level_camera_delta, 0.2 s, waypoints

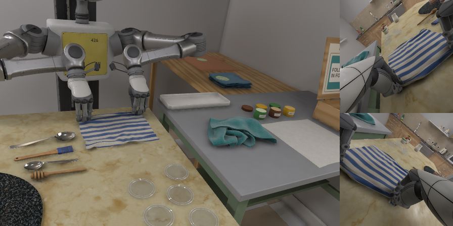R -257 468 845, 0 100 0, 49 0 -87, 0, tips 17 43 135, 27 54 136, 6 54 135, -12 52 132. L -83 467 941, 0 100 0, -48 1 87, 0, tips 17 -41 135, 26 -52 135, 6 -52 136, -11 -51 131. Base. Camera 1245, 6 44 90, 99 -13 0

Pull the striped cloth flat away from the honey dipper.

R499502501500499500519t497485500i498518501m501523502r500523501 L500503501500499500518t498513499i500479502m500480501r500476502 B500500500
